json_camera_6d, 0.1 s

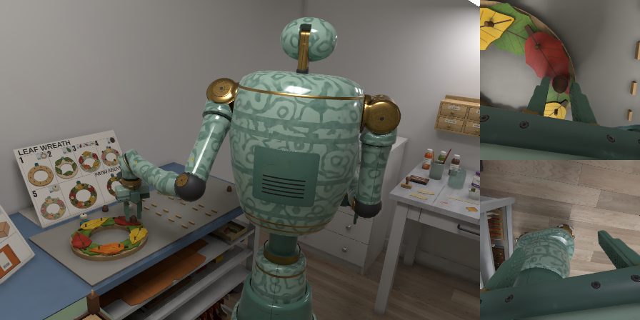R 424 248 1595, -6 94 33, 97 14 -22, 110. L -385 203 1361, -6 94 33, 88 -11 47, 31. Base. Camera 1530, 6 -94 -33
{"right": {"position": [0.424, 0.248, 1.595], "rotation": [0.255, -0.309, 0.916, 0.965, 0.137, -0.222], "gripper": 0.110}, "left": {"position": [-0.385, 0.203, 1.361], "rotation": [-0.479, -0.318, 0.818, 0.876, -0.114, 0.469], "gripper": 0.031}, "base": [0.000, 0.000, 0.000]}

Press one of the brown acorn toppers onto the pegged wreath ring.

{"right": {"position": [0.424, 0.248, 1.595], "rotation": [0.255, -0.309, 0.916, 0.965, 0.137, -0.222], "gripper": 0.110}, "left": {"position": [-0.385, 0.203, 1.361], "rotation": [-0.480, -0.318, 0.818, 0.876, -0.113, 0.470], "gripper": 0.031}, "base": [0.000, 0.000, 0.000]}
